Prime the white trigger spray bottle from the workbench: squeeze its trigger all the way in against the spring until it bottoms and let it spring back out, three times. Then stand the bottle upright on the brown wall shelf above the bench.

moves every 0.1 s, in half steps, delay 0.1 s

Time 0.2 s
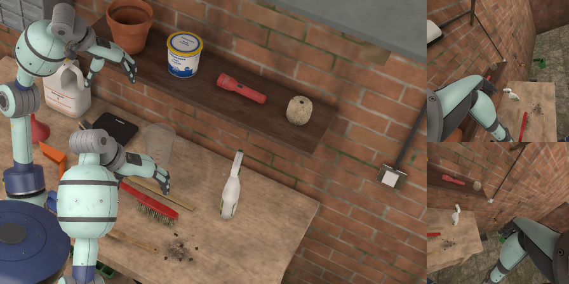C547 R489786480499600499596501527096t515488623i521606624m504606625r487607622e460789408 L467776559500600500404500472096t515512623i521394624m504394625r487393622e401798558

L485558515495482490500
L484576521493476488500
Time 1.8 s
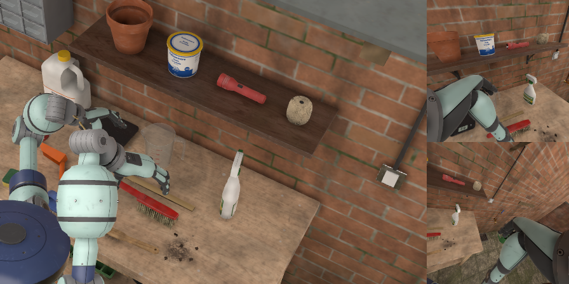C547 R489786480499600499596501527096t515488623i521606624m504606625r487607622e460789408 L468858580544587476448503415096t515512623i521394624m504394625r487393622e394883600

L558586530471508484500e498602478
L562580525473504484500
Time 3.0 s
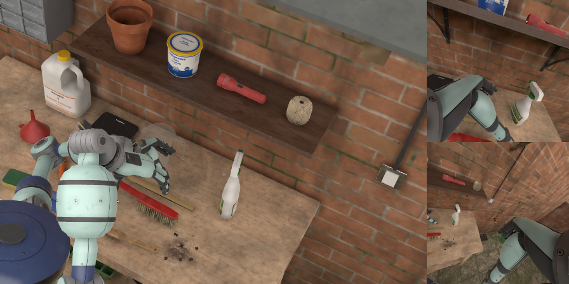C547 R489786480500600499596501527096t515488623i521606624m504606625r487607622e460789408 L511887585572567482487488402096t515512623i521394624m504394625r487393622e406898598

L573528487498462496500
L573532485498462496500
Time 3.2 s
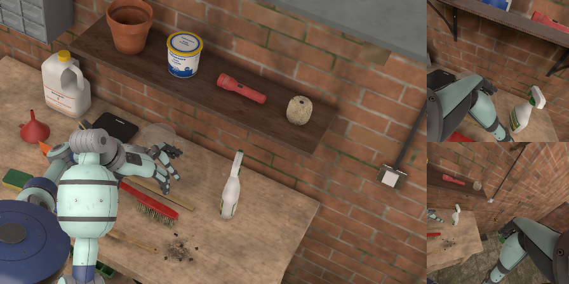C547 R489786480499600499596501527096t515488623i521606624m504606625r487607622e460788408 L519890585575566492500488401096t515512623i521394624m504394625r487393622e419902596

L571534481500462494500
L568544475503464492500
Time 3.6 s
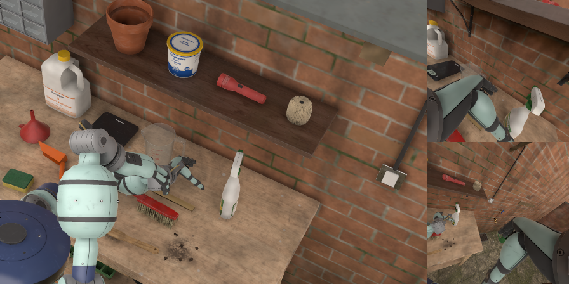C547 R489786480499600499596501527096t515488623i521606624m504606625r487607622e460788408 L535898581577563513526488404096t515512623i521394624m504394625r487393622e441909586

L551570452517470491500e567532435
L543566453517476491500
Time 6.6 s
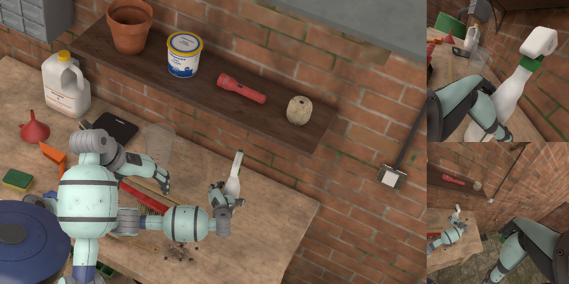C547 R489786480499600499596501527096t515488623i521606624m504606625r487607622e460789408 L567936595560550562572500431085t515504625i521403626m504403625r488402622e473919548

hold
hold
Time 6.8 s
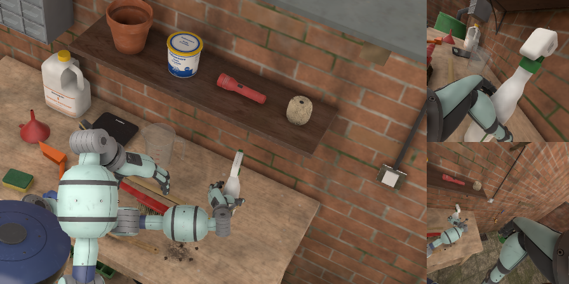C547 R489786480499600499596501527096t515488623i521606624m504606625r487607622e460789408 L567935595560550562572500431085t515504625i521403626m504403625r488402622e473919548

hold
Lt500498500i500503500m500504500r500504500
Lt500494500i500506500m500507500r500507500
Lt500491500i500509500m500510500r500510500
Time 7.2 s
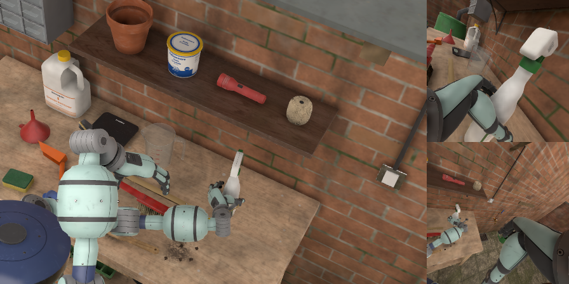C547 R489786480499600499596501527096t515488623i521606624m504606625r487607622e460789408 L567935595560550562572500431082t515502625i521405626m504405625r488405622e473919548

Lt500490500i500510500m500510500r500510500
Lt500490500i500510500m500511500r500510500
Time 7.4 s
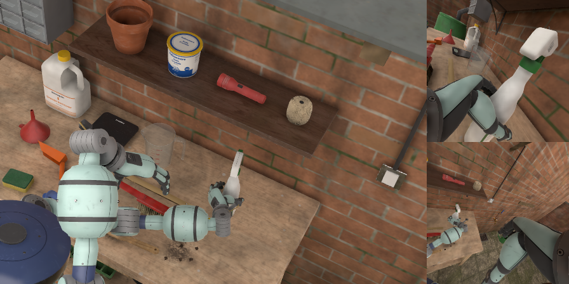C547 R489786480499600499596501527096t515488623i521606624m504606625r487607622e460789408 L567935595560550562572500431069t515496625i521411626m504412625r488411622e473919548

Lt500490500i500499500m500511500r500510500
L496498498t500502500i500499500m499500500r500504500
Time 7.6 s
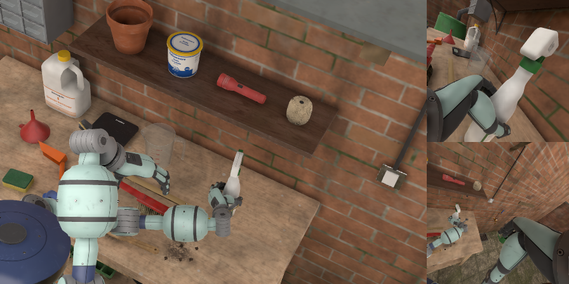C547 R489786480499600499596501527096t515488623i521606624m504606625r487607622e460789408 L567935595560550562572500431060t515491625i521414626m504417625r488418622e473919548

Lt500490499i500507499m500502499
Lt501477497i500515499m500506498
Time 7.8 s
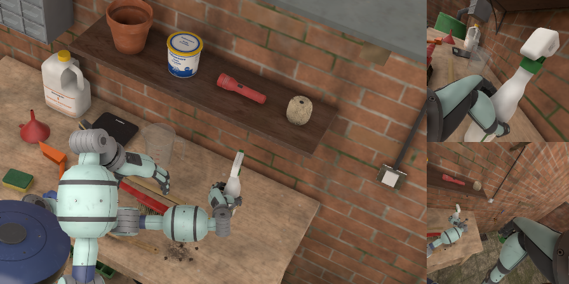C547 R489786480499600499596501527096t515488623i521606624m504606625r487607622e460789408 L567935595560550562572500431061t515491625i521413626m504417626r488421622e473919548

Lt502468494i499518498m501510498
L494496500t502471495i499518498m500510498
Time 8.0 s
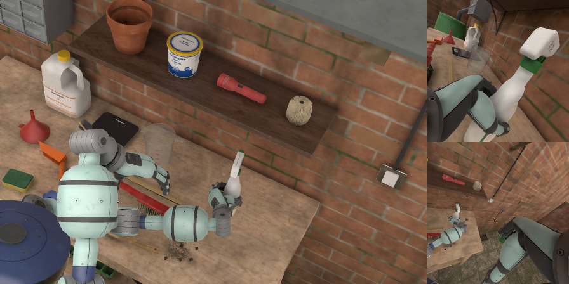C547 R489786480499600499596501527096t515488623i521606624m504606625r487607622e460789408 L567936595560550562572500431057t515488624i521415625m504417625r488420622e473919548

Lt502469493i499523497m500515497r500503500
Lr500505500
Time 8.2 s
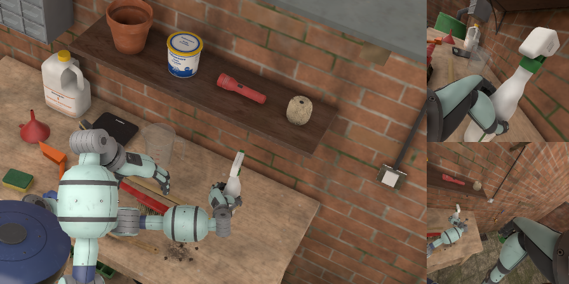C547 R489786480499600499596501527096t515488623i521606624m504606625r487607622e460789408 L567936595560550562572500431055t515486624i521415625m504417625r488420622e473919548

Lr500506499
Lt503469493
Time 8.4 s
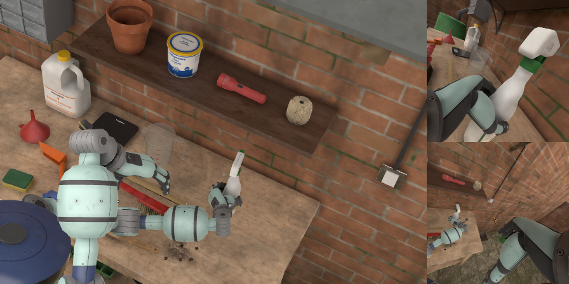C547 R489786480499600499596501527096t515488623i521606624m504606625r487607622e460789408 L567936595560550562572500431054t515486624i521416625m504418625r488421622e473919548

Rm500499500
Ri498500500m500485500r500492501
Ri496500500m500453485r500462496
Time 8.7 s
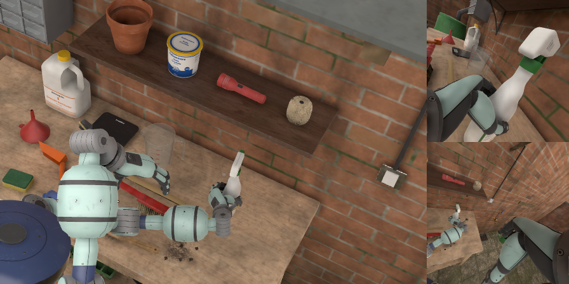C547 R489786480499600499596501527096t515488623i521606624m504606625r487607622e460789408 L567936595560550562572500431054t515487624i521417625m504419625r487422621e473919548

Ri495500500m501446465r502438471
Rm502461454r503449450
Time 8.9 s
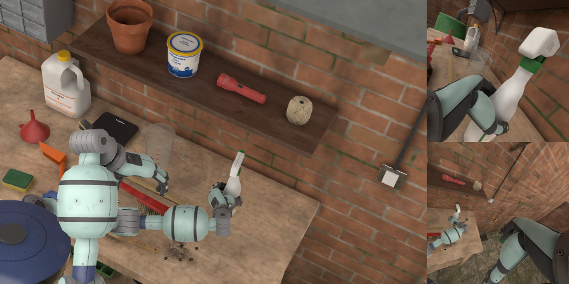C547 R489786480499600499596501527092t515488623i519605624m504583623r487591623e460789408 L567936595560550562572500431054t515487624i521417625m504419625r487422621e473919548

Ri498500500m502484466r503475455
Rr501496475
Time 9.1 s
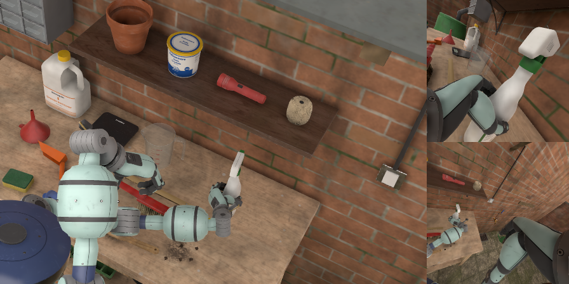C547 R489786480499600499596501527072t515488623i516604624m505546584r490541582e460789408 L567935595560550562572500431054t515487624i521417625m504419625r487422621e473919548

hold
Rr500501496
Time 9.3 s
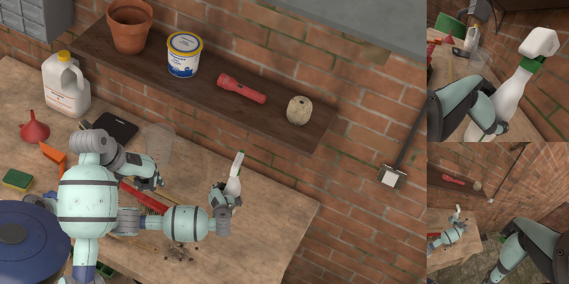C547 R489786480499600499596501527072t515488623i515605624m506544575r490540569e460789408 L567935595560550562572500431054t515487624i521417625m504419625r487422621e473919548

R498506504504502500500t500503501i500497501m500500499 L492490497
R505520516510502499500t500505501i500496501 L489476489
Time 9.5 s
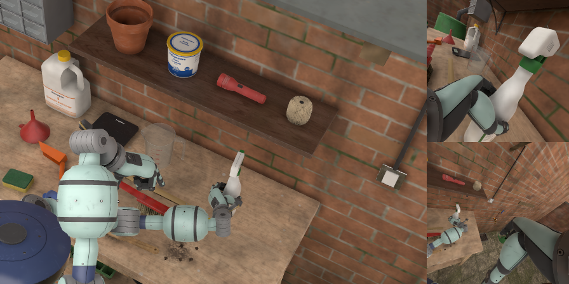C547 R489786480499600500596501527072t515488623i515605624m506543575r490540567e460789408 L567935595560550562572500431054t515487624i521417625m504419625r487422621e473919548

R512534527518504501500t500504501i500496501 L486456479500502500500
R517546535526506500500t500504501i500495501 L486432469502506498500
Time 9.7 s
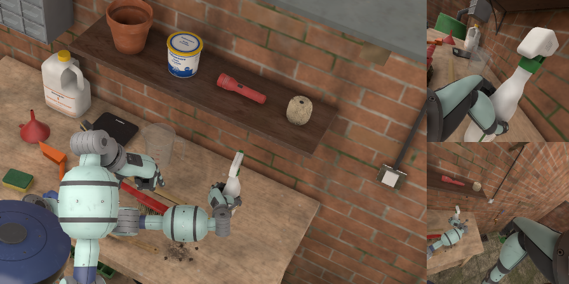C547 R490788482500600502596500526068t515491624i515603625m506544574r490540566e461789407 L567935594560551562572500431054t514487624i520417625m503419625r487423621e473919548

R517554541532508500500 L483416461502516498500
R517560545534510499500t500508502i500491502m500500499r500500499e573528485 L486408453500526498500e495492518
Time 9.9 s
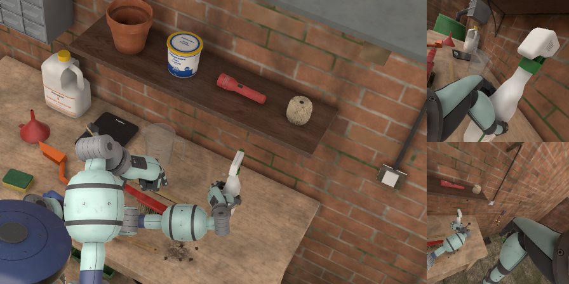C547 R493793486499599511597498524064t515493624i515600625m506544574r490540566e464790404 L566929592561551561571500429054t514487624i520417625m503419625r487422621e472920549

R520564551536510499500t500501500i500499500m499500500r499500500e590536493 L488406453500532500500e496488524
R524566554536510501500t500502499i500500499m500500501r500499500e582538496 L493410454500536500500e498486522
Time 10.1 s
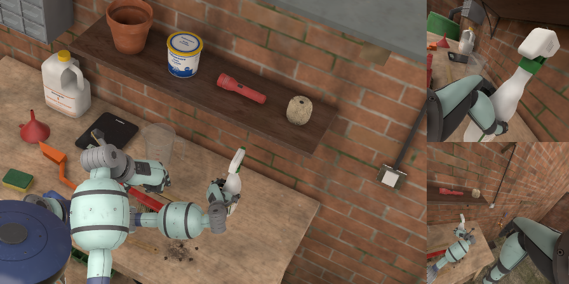C547 R495801493500597526598495519057t515497626i515594627m506544574r490540566e474793400 L565918585568550553562500421054t514487624i520417625m503419625r487422621e469920554

R526566554536510501500t500506501i500494501m500500499r500500499 L491414457502538500500t505468493e495488520
R524564550536510501500t500498499i500501499m501500500r501500500 L485418457502538498500e493490521
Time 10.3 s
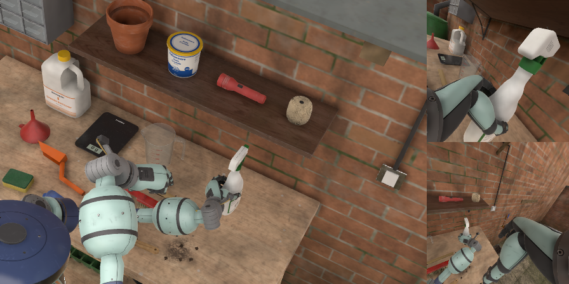C547 R498807498501594535599493516058t515497625i515596626m506544574r490540566e477795399 L565912581573551546554500416054t514487624i520417625m503419625r487422621e468920556

R523558546538510499500t500499500i499500500 L473424460500536498500e490490525
R527548540538508499500t500507500i500493500m500500499r500500499 L461434467500536500500
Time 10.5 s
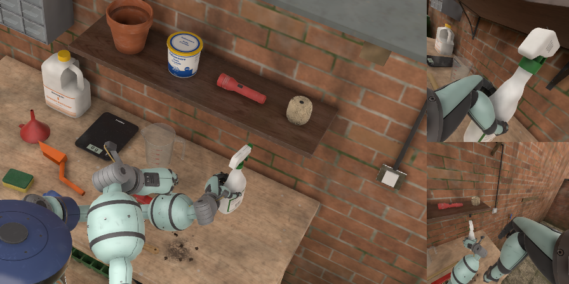C547 R502815506502587550599492510055t515498625i515593626m507544574r490540566e481797398 L564902575580550533538500408054t514487624i520417625m503419625r487422621e465919560

R531538536536506499500t500500499i500502500m499500500r499500500 L456444471500536500500
R538532531536506501500 L454448473500536498500
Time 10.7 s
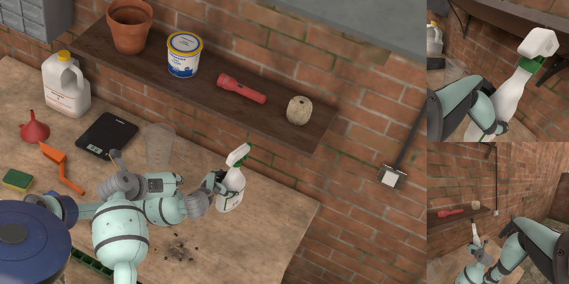C547 R505820510504579561599490506050t515502625i515590626m507544573r490540565e484799397 L560896572583551522526500403054t514487624i520417625m503419625r487423621e462919564

R542530529538506501500i500506499m500500501r500500501 L454448473500536498500
R542526527538506499500 L454448473502538500500e474492532
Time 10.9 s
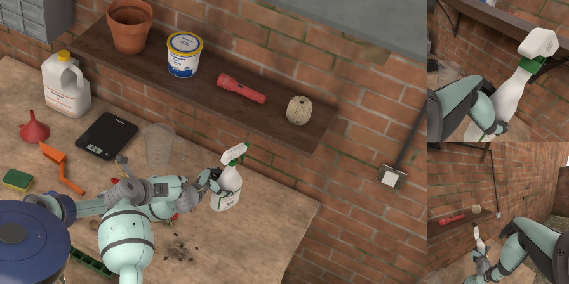C547 R509822514505573568599490503055t515500624i515595626m506544574r490540565e486800397 L557892569585550514516500401054t514487624i520417625m503419625r487423621e460920566

R540526525536506499500t500499500 L452448471502538500500e476488532
R538526527536506499500 L450448472500536500500e480488528
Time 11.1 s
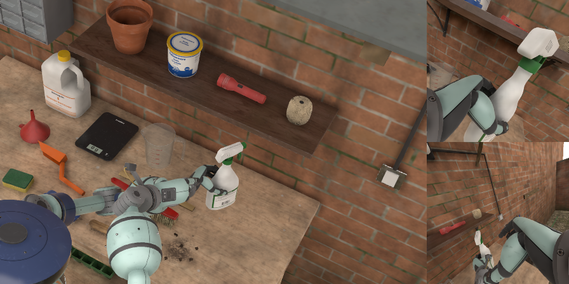C547 R515826518507560579600490499057t515498624i515596625m506544574r490540566e491804397 L552886565586550500499501400054t514487624i520417625m503419625r487423621e455918571

R538526529538506499500 L452448473500536500500e484488523
R540526529538506499500 L454448473500536500500e484486525
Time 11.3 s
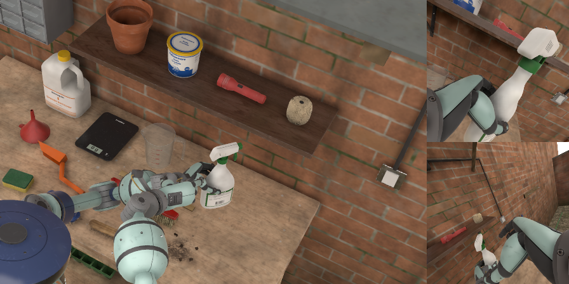C547 R519828520508552585599490496058t515497624i515596625m506544574r490540566e493805398 L548883563586550491489500401054t514487624i520417625m503419625r487423621e454918573

R542526527536506499500 L456452475500536500500
R538526527534504499500 L458454475500534500500
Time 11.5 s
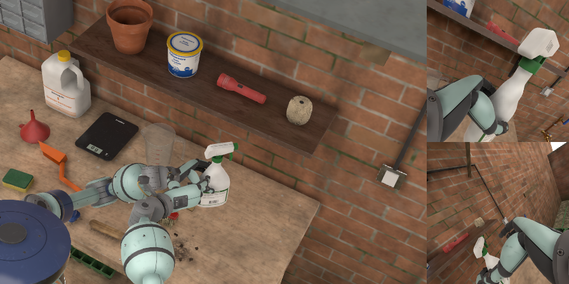C547 R525831525511538592599491492058t515497624i515596625m506544574r490540566e500811401 L542877559583550477473500404054t514487624i520417625m503419625r487423621e450916577

R532522524532504500500 L462456477500530498500
R526518520528504500500 L466460480500526498500
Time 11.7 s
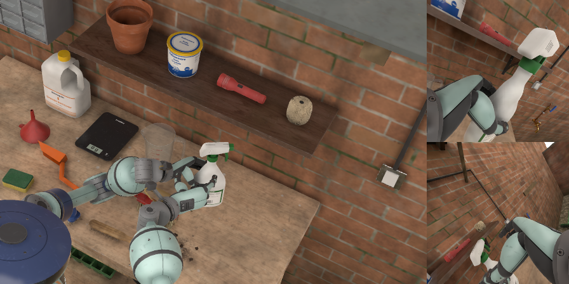C547 R528833527512529595599492490058t515497624i515596625m506544574r490540566e503814403 L539874557581551469464500407054t514487624i520417625m503419625r487423621e450915578

R519514517522504500500 L471468484500522500500
R517510513518504499500 L475472486500518500500t506468493r500503500
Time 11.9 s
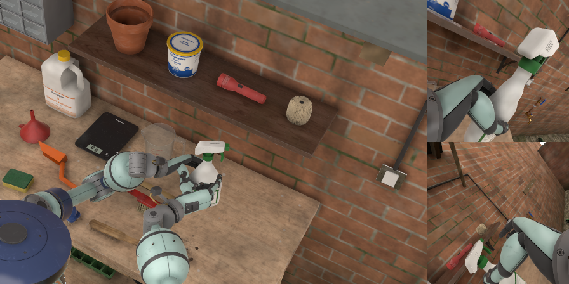C547 R532835530513518598599494488058t515497624i515596625m506544574r490540566e509822407 L536870554577550460453501411054t514487624i520417625m503419625r487423621e448913580

R511506507512502499500 L481478489500512500500
R502502502506500500500
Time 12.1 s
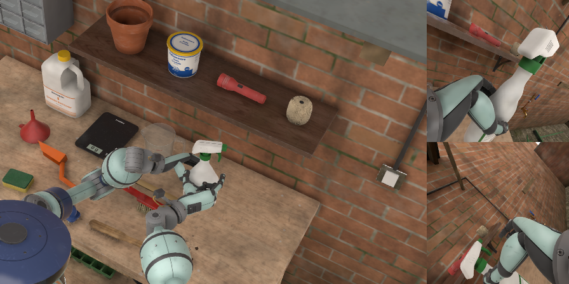C547 R534836532514513598599494486058t515497624i515596625m506544574r490540566e510824408 L534868553575550456449500414054t514487624i520417625m503419625r487422621e448913581

hold
hold
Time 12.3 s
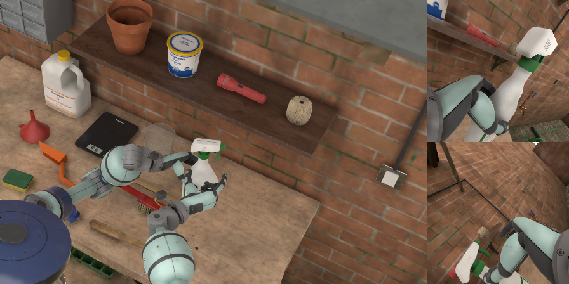C547 R535836532514511598599495486058t515497624i515596625m506544574r490540566e511825408 L533867552573550455447500415054t516487624i520417625m503419625r487423621e448912581

hold
hold
R494496498
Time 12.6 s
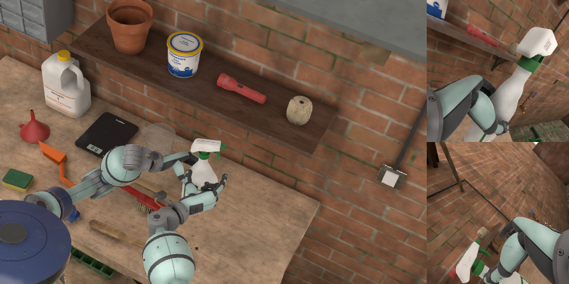C547 R535836532514510598599495486058t515497624i515596625m506544574r490540566e511825408 L533867552574550455447500415054t516487624i520417625m503419625r487423621e448912581

R492494497e502504506
R490494497 Lt503468493r500503500
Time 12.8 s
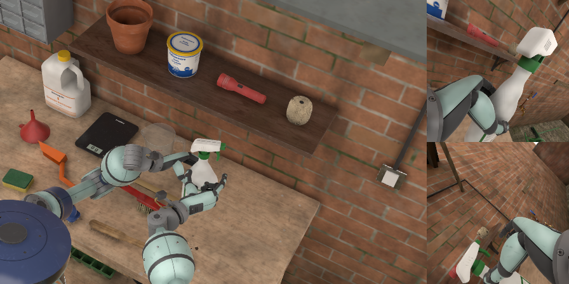C547 R535836532514510598599495486058t515497624i515596625m506544574r490540566e511825408 L533867552574550455447500415054t516487624i520417625m503419625r487423621e448912581

hold
L492494499
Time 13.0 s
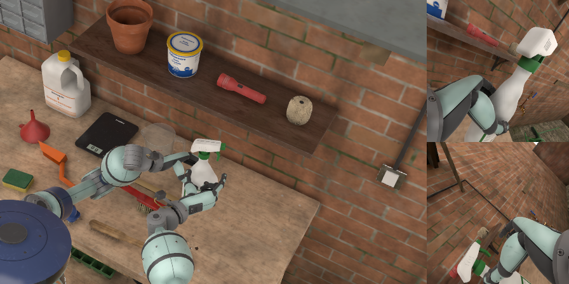C547 R534836532514511598599495486058t515497624i515596625m506544574r490540566e511824408 L533867552574550455447500415054t515487624i520417625m503419625r487423622e448912581

hold
hold
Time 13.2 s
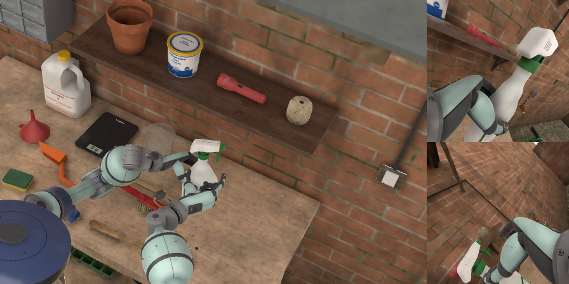C547 R534836532514511598599495486058t515497624i515596625m506544574r490540566e511824408 L533867552574550455447500415054t514487624i520417625m503419625r487423622e448912581

R497500518t500505500i500496500
R499504540500502500500t500505501i500496501
